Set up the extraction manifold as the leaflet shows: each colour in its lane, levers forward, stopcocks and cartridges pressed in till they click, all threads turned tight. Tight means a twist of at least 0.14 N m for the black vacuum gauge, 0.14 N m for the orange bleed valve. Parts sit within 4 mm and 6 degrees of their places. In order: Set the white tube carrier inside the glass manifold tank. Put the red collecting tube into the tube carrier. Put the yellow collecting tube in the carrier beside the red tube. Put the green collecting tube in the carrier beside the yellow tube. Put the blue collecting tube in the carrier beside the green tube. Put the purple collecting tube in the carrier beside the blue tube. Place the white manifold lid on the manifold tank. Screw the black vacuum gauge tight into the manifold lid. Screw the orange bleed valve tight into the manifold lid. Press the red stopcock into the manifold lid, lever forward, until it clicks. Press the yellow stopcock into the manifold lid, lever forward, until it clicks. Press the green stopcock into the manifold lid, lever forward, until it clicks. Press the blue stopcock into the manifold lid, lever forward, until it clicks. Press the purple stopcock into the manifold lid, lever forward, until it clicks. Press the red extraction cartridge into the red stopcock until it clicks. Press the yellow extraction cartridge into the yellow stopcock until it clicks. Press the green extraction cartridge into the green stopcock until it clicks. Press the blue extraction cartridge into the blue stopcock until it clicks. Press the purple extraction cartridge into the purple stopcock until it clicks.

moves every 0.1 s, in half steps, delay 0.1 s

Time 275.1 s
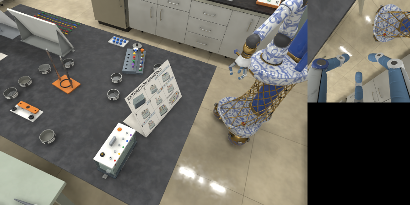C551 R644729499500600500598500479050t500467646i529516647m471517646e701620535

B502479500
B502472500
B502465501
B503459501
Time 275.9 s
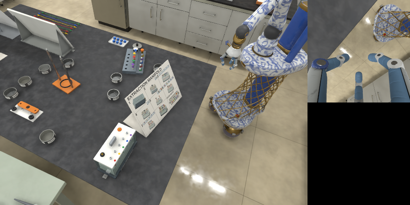C551 R633730527500600500598500479050t500467646i529516647m471517646e689620566

B504439501
B505437501
B504436501
B504437501
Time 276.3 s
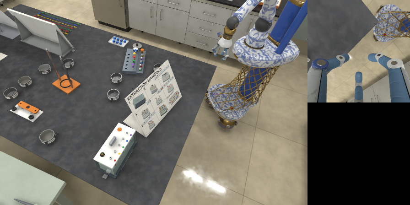C551 R623729552500600500598500480050t500467646i529516647m471517646e680620591

B504438501
B504440501
B504442501
B504446501
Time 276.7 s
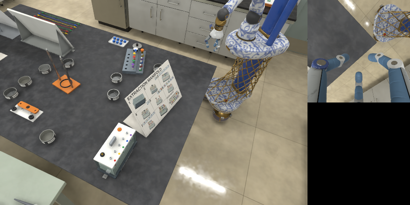C551 R614729577500600500598500480050t500467646i529516647m471517646e670620615

B503450501
B502456500
B502462500
B502468501
